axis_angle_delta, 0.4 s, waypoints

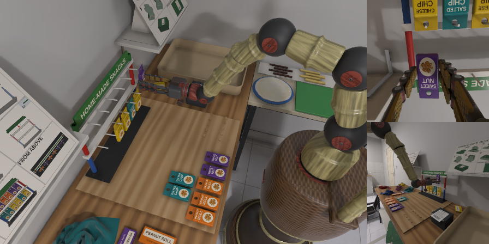R 800 -184 1045, 100 -2 -1, 2 100 0, 46. Base. Camera 401 652 1832, 16 -63 -76, -96 -28 2

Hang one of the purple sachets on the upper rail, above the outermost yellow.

position: 0.4 0.0 -0.1; rotation: -0.69 -0.60 0.41 0.3; gripper: 4.5
base: -0.1 0.0 0.0
